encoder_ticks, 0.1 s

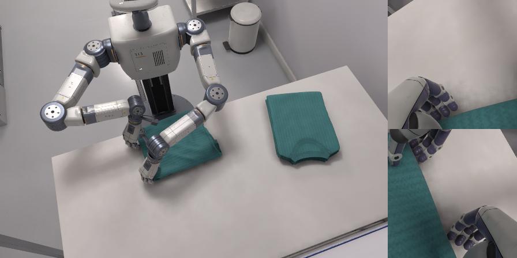R joints 90 39 -102 132 66 -99 140, 401 -143 28, -15 16 -98, 67 -71 -22, 42, tips 14 19 124, 21 75 125, 4 75 125, -12 76 122, -28 78 109. L joints 80 3 -85 69 78 -68 2, 569 -115 28, -11 21 -97, -44 87 24, 42, tips 15 -19 124, 21 -76 125, 4 -75 125, -12 -76 122, -28 -78 109. Torso joints 598. Base. Camera 1085 -11 1333, -45 9 -89, 26 97 -4
3075,2497,883,3546,2802,918,3639,42,14,19,124,21,75,125,4,75,125,-12,76,122,-28,78,109,2958,2083,1087,2832,2937,1278,2071,42,15,-19,124,21,-76,125,4,-75,125,-12,-76,122,-28,-78,109,598,0,0,2048

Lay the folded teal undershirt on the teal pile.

3068,2496,878,3544,2792,922,3641,42,15,18,124,21,75,125,4,75,125,-13,76,122,-28,78,109,2953,2082,1085,2829,2934,1282,2070,42,15,-18,124,21,-76,125,4,-75,125,-12,-76,122,-27,-78,109,598,0,0,2048
